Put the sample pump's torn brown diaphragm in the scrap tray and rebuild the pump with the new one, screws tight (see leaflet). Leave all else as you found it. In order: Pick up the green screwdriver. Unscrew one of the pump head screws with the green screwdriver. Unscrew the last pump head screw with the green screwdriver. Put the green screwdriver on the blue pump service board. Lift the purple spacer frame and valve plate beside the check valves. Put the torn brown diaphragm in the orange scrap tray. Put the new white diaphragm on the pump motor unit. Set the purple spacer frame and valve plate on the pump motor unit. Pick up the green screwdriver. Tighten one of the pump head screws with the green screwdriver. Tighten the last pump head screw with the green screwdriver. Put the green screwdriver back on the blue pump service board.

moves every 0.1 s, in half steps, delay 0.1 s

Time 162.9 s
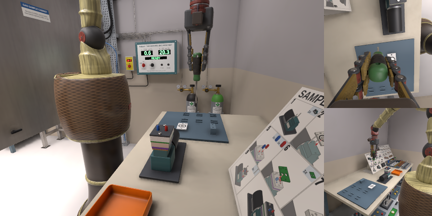C517 R533504403500600501408500540030e455384452

R433482441498598500500
R433482441498600500500
R433484441498598502500
R439488444498590502500
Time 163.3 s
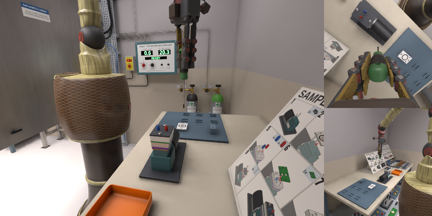C517 R519501389501600501459500591030e448382448

R444496452498582502500
R452504461498572502500
R457508468498560502500
R467506479498544500500
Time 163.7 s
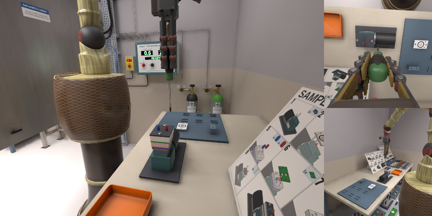C517 R508501378500600501520499598030e444381444

R478504487500530500500
R489498496500516500500
hold
R496496503
